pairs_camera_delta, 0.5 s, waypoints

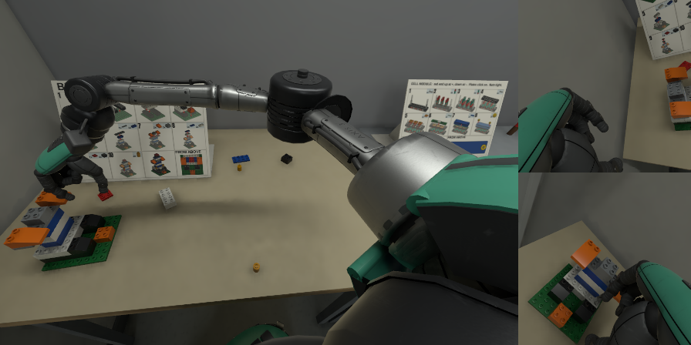R -368 41 418, -5 72 70, -93 22 -30, 28, tips 15 17 124, 15 77 126, 6 43 73, -10 40 62, -22 39 56. L -488 74 169, -4 72 69, 63 56 -54, 21, tips 15 -21 124, 15 -72 125, 7 -43 74, -10 -40 66, -22 -39 60. Base. Head -34 40. Camera 491, 5 -72 -69

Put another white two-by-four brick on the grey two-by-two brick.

R: position x=+88 y=-3 z=+128 rotation rx=+0.2 ry=-8.1 rz=-8.2 grip=+1 thumb thumb_x=+1 thumb_y=+0 thumb_z=+0 index index_x=+0 index_y=-1 index_z=+0 middle middle_x=+0 middle_y=+0 middle_z=+1 ring ring_x=+0 ring_y=+0 ring_z=+4 little little_x=+1 little_y=+0 little_z=+3 | L: position x=+0 y=+0 z=+0 grip=+1 thumb thumb_x=+0 thumb_y=+0 thumb_z=+0 index index_x=+0 index_y=+0 index_z=+0 middle middle_x=+0 middle_y=+0 middle_z=+0 ring ring_x=+0 ring_y=+0 ring_z=+0 little little_x=+0 little_y=+0 little_z=+0 | base forward=+0 left=+0 turn_left=+0.0 | head pan=+0.1 tilt=+0.0
